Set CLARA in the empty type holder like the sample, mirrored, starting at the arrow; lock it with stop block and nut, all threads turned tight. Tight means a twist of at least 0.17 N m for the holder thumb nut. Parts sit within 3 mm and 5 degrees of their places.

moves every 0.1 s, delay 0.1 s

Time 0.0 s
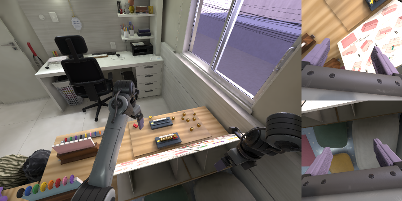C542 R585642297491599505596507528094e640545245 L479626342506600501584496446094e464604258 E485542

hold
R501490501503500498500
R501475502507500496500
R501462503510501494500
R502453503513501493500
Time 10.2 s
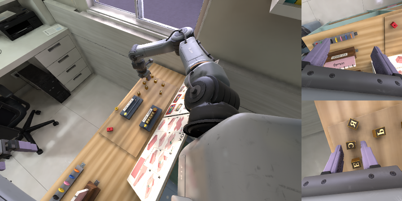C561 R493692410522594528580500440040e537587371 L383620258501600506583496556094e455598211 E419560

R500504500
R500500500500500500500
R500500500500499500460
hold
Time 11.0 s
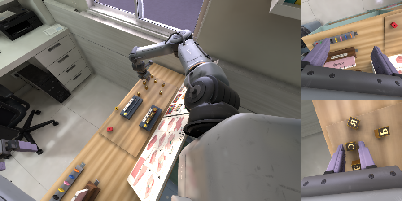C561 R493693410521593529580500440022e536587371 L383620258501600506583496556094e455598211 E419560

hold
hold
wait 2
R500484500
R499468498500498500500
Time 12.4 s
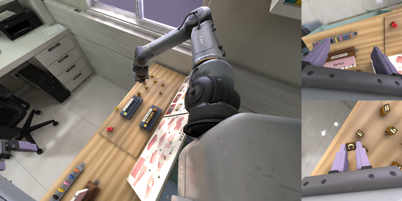C561 R481677388486593533591499542021e550566373 L383620258501600506583496556094e455598211 E419560

R482500463499454501500e510489498
R482500464500454500500
R482500464500454500500
R484500463500453500500
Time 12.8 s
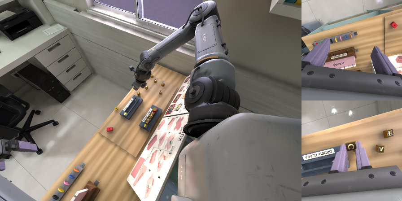C561 R474677373469593519550499586021e552563372 L383620258501600506583496556094e455598211 E419560

R485500462500453500500
R485500462500453500500
R485500462499453500500
R487500463500454500500
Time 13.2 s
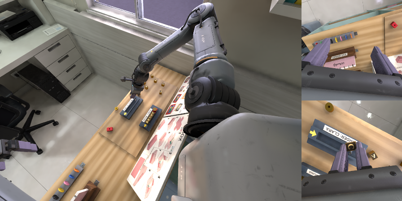C561 R467677354465593490472500596021e550566373 L383620258501600506583496556094e455598211 E419560

R488500463500454500500
R489501464500455500500
R491504472500464500500
R494507481500476500500
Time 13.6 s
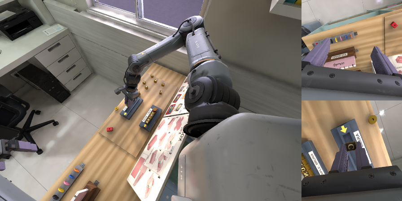C561 R463678340476593472424500565021e544575373 L383620258501600506583496556094e455598211 E419560

R498505491500487500500
hold
R500500501
hold
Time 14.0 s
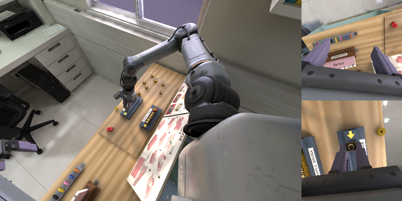C561 R462679337481593469414500551021e540581372 L383620258501600506583496556094e455598211 E419560

R500501500
R500506500
R500512500
R500513499
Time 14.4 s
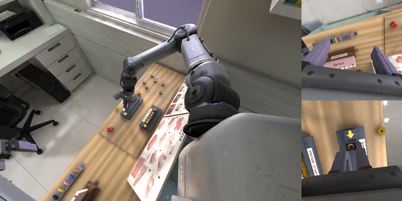C561 R462681337481593469414500551021e540582372 L383620258501600506583496556094e455598211 E419560

R500512499
R500510500
R500509499
R499506498
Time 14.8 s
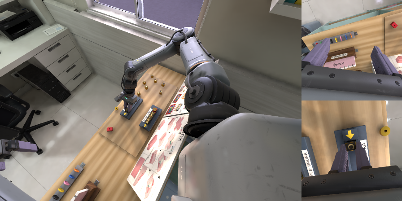C561 R462687337481593469414500551021e538586372 L383620258501600506583496556094e455598211 E419560

R498503498
R499501499
hold
hold
R500501499500500500511
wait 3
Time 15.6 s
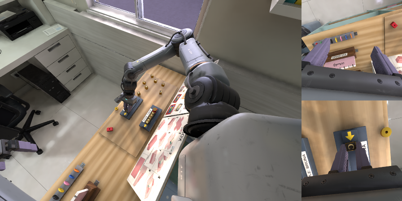C561 R461688336481593469414500551021e538587371 L383620258501600506583496556094e455598211 E419560

hold
hold
R501492501
R502477502500501500500
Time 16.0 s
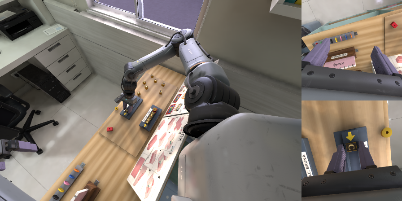C561 R461688336481593469414500551032e538587372 L383620258501600506583496556094e455598211 E419560

R512473510501508500500
R530482523501519499500
R544493532500527499508
R548497535500530499500e531445496
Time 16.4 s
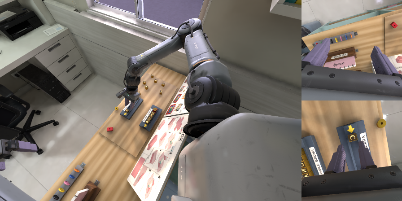C561 R470679343477594474426500567032e549568373 L384620258501600506583496556094e455598211 E419560

R549499535501531499500e526453492
R549500536501531499500
R551501536500531499500
R549500537500530499500
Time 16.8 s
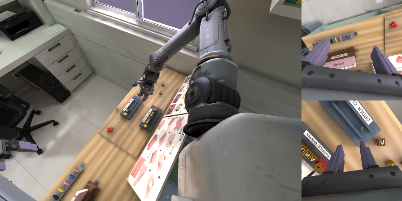C561 R492679358469594488464500593040e558550369 L384620258501600506583496556094e455598211 E419560

R549501536500530499500
R548504535501529499500
R539510528501524499500
R524518517500515499500
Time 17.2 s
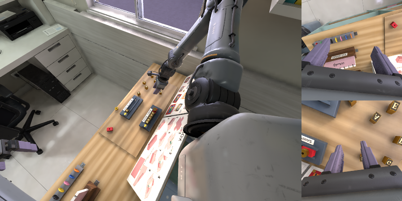C561 R513680374469595503509500600040e562543366 L383620258501600506583496556094e455598211 E419560

R511519507500507500500
R504510502500502500500
hold
hold
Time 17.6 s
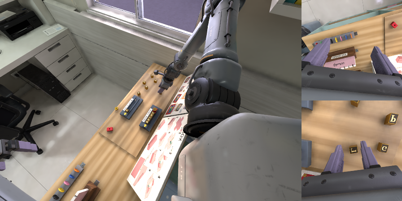C561 R518686377469595506519500598040e561547367 L383620258501600506583496556094e455598211 E419560

hold
R500508500
R500516501
R500519500
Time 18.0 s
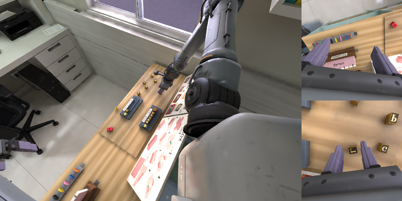C561 R518688377469595506518500598040e561548368 L383620258501600506583496556094e455598211 E419560

R500516500
R501510501
hold
hold
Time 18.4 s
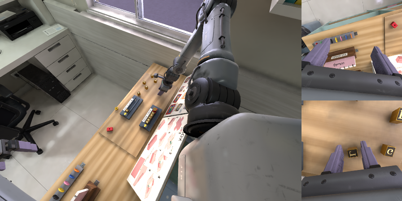C561 R518694377469595506518500598040e559554370 L383620258501600506583496556094e455598211 E419560

R500500500500500500460
hold
hold
hold
hold
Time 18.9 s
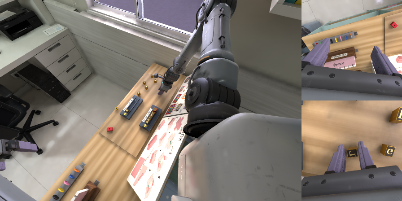C561 R518694377469595506518500598024e559554370 L383620258501600506583496556094e455598211 E419560

hold
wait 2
R500485500
R498471499500501500500e513475491
R491464496500509500500
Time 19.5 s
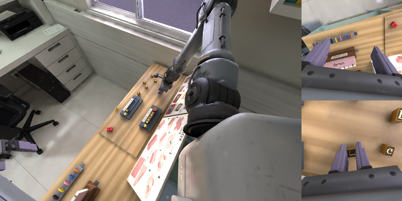C561 R518689377469595506518500598021e561549368 L383620258501600506583496556094e455598211 E419560

R481465489500518500500
R470478481500529500500
R462492476500538500500
R461500474499540500500
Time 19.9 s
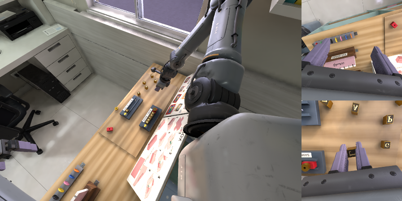C561 R510678373472595514544500590021e564543366 L383620258501600506583496556094e455598211 E419560

R462500477500539500500
R464500478500538500500
R465500477500536500500
R470500480500532500500
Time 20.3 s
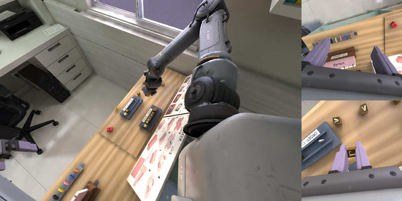C561 R494677362484595527586500550021e555561372 L383620258501600506583496556094e455598211 E419560

R479500486500523500500
R487501491500515499500
R490501493500512499500
R490501492500512500500
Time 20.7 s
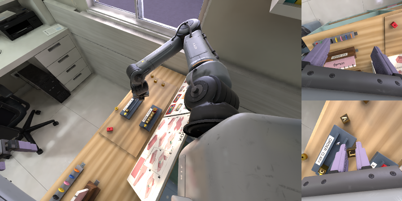C561 R484677356495595531599500517021e541579373 L383620258501600506583496556094e455598211 E419560

R490501491500511500500e478512497
R490501492500511500500e475502498
R489499493500511500500e473495498
R488500491499513499500e467491496
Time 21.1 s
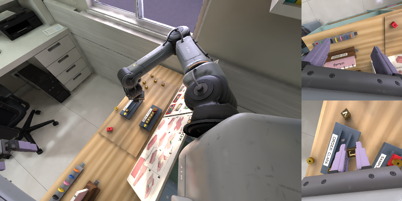C560 R477679354501595531600500497021e528584374 L382621261501600506583496556094e454599213 E419560

R484500488500517500500e460489494
R481499488500519500500e460489492
R482499488500519500500e463491490
R483501487500519500500e465493488
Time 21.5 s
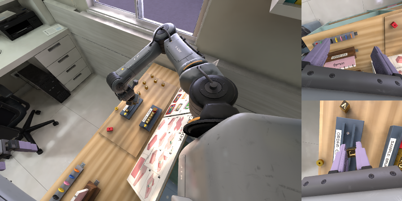C561 R472678347508595530597500475021e516580369 L383620258501600506583496556094e455598211 E419560

R483505486500518500500e467495487
R485508488500515500500e473498488
R492505494500508500500
hold
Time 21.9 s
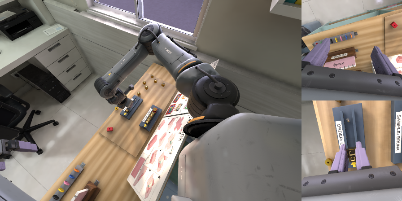C561 R465680342515595527587500450021e501578364 L383620258501600506583496556094e455598211 E419560

hold
hold
R500506500e496498498
R499512500e494499497
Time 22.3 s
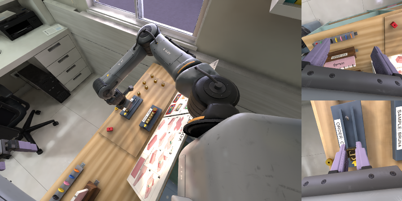C561 R465680342516595527586500449021e501578363 L383620258501600506583496556094e455598211 E419560

R499513500e495502497
R500513500e495502497
R500511499e497504498
R499508499e497503498
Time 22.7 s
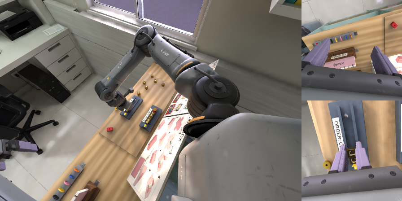C561 R465686342516595527586500449021e498578362 L383620258501600506583496556094e455598211 E419560

R499506499e497503498
R498503498
hold
hold
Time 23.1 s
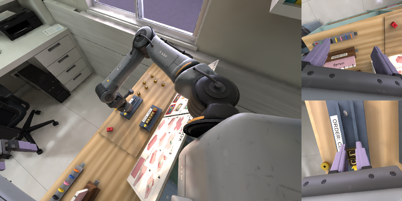C561 R464688341516595527586500449021e497579361 L383620258501600506583496556094e455598211 E419560

R500501499
hold
R500501499500500500511
hold
hold
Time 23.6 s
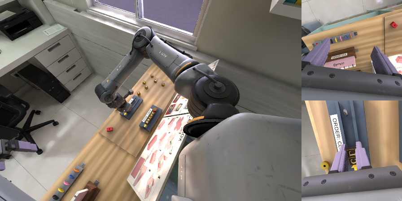C561 R464688341516595527586500449028e496579361 L383620258501600506583496556094e455598211 E419560

hold
R500498500
R501488501
R502477504e504482504
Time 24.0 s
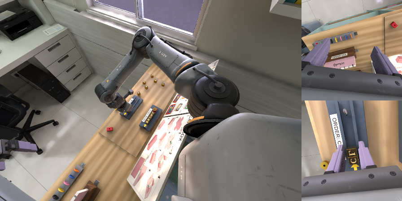C561 R464686341516595527586500449032e497578361 L383620258501600506583496556094e455598211 E419560

R510477517500502500500e517480511
R519483531500505500508e531488516
R527492541500506499500e540494518
R528498545501506499500e541496516
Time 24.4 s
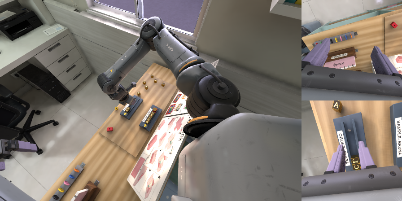C561 R471678353518595526583500444032e509572368 L384620258501600506583496556094e455598211 E419560

R528500546501506500500
R528500546501507500500
R528500546501507499500
R527500545501506499500
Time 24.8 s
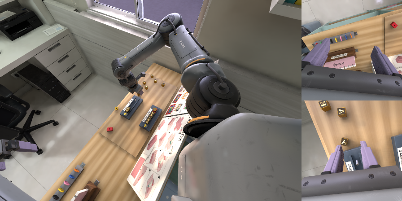C561 R484679373521594525577500436040e527572372 L383620258501600506583496556094e455598211 E419560

R527503543501506500500
R525507539501505500500
R516514526500503500500
R507518513500502500500
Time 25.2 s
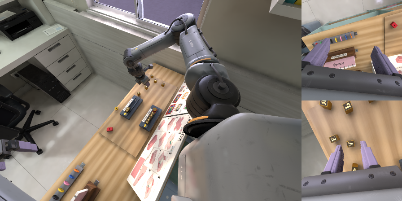C561 R493681388523594524572500431040e536573373 L383620258501600506583496556094e455598211 E419560

R502513504
hold
hold
hold
R499508500500499500497
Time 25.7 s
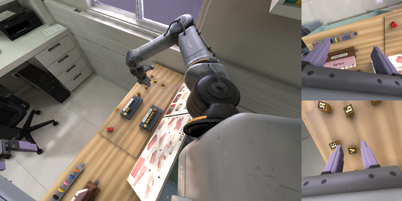C561 R494685390523594524571500430040e535574373 L383620258501600506583496556094e455598211 E419560

R499516500
R499518500
R499517500
R500510500500499500500
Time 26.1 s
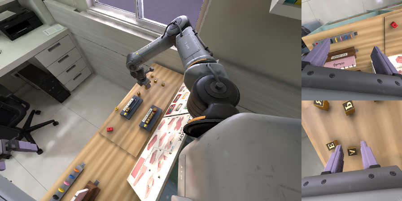C561 R494691390523594524572500431037e532576373 L383620258501600506583496556094e455598211 E419560

R501503500
R500500501500500500500
R500500500500500500463
hold
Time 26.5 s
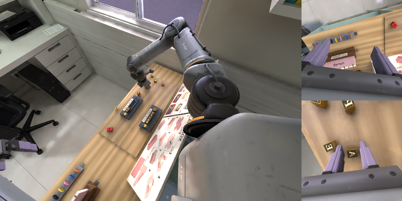C561 R494693390523594524572500431031e530576372 L383620258501600506583496556094e455598211 E419560

hold
hold
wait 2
R500484500
R499469498
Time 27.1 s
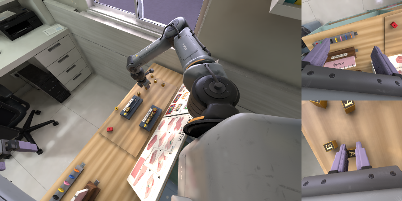C561 R494693390523594524573500431021e532576373 L383620258501600506583496556094e455598211 E419560

R492463489500499500500
R484466476500497500500
R476479462500494500500
R471493453500493499500
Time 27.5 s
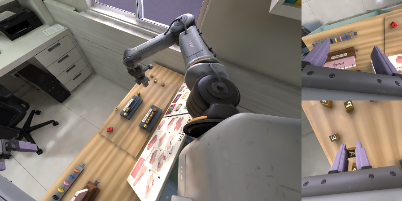C561 R489678383522594525575500434021e533573373 L383620258501600506583496556094e455598211 E419560

R469500448500493499500
R469501448500493500500
R470501450500493500500e453498488
R471501452499493500500e451495484
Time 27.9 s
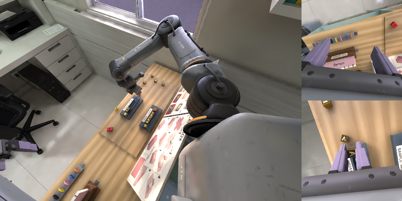C561 R478677363520594528581500441021e519574371 L383620258501600506583496556094e455598211 E419560

R476504462499494500500e461497485
R485508475500496500500e473501488
R493506488e484500492
hold
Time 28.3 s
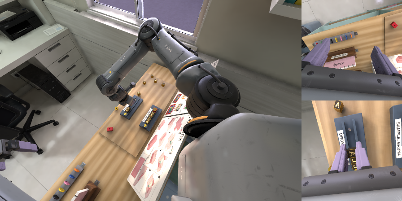C561 R468679347517594529586500449021e502573364 L383620258501600506583496556094e455598211 E419560

hold
hold
hold
hold
R500506500
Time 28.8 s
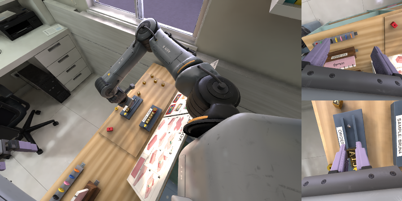C561 R467680346517594529586500449021e500573364 L383620258501600506583496556094e455598211 E419560

R499512500
R499514499
R499512499
R500510500
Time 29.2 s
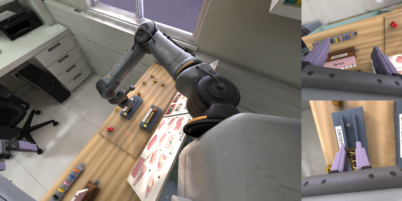C561 R467684346517594529586500449021e499575363 L383620258501600506583496556094e455598211 E419560

R500508499
R499506498
R499503498
R499501499
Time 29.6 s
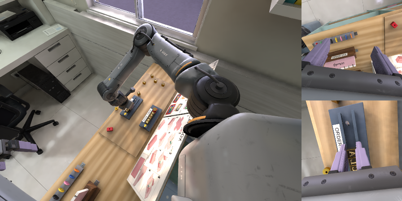C561 R466688345517594529586500449021e498577362 L383620258501600506583496556094e455598211 E419560

hold
hold
R500501499500500500511
hold
hold
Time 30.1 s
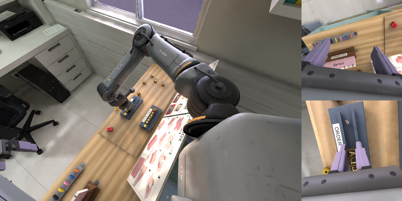C561 R466688345517594529586500449021e497577361 L383620258501600506583496556094e455598211 E419560

hold
hold
hold
R500492501
R501478502
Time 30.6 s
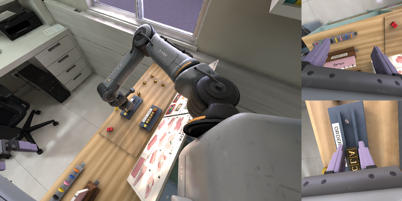C561 R466687345517594529586500449032e498577362 L383620258501600506583496556094e455598211 E419560

R506473514500504500500
R516481534500509500500
R524491549500512499508
R528497553501514499500
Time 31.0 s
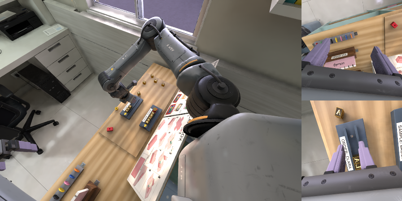C561 R473679358521594527580500439032e510573368 L384620258501600506583496556094e455598211 E419560

R527500553501514500500e535497511
R527501554501514500500
R526500554501514499500
R526500553500514499500
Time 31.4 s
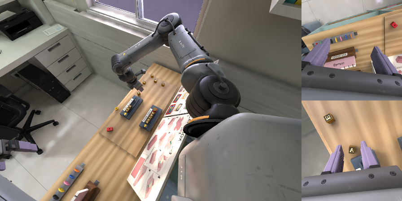C561 R484679381527594523564500423040e525572372 L383620258501600506583496556094e455598211 E419560

R526499554500513500500
R527500554501513500500
R527501552501514499500
R525503551501513499500
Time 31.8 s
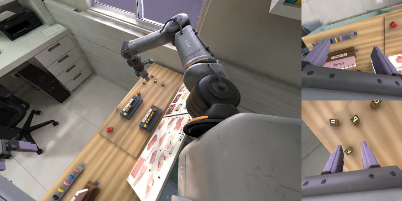C561 R495679402531593517550499413040e530573373 L383620258501600506583496556094e455598211 E419560

R520509541501510500500
R512518525501507500500
R505518511
R501510503
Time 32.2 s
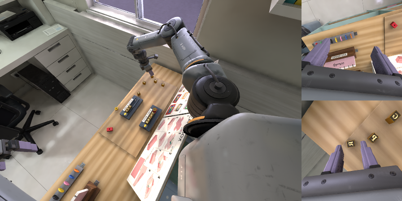C561 R502684417534593513537500407040e527576372 L383620258501600506583496556094e455598211 E419560

hold
hold
hold
R500508500
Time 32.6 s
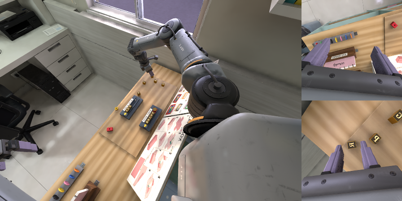C561 R502685418534593514537500407040e525577372 L383620258501600506583496556094e455598211 E419560

R500516500
R499518500
R499516501
R500510501
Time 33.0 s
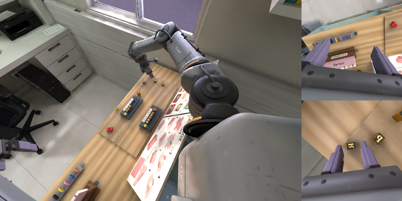C561 R502692418534593514537500407040e522580371 L383620258501600506583496556094e455598211 E419560

hold
R500500500
R500500500500500500460
hold
R500500500
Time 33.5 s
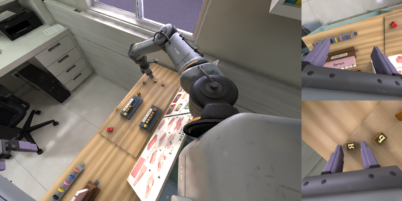C561 R502693418534593514537500407040e521582370 L383620258501600506583496556094e455598211 E419560

hold
hold
hold
hold
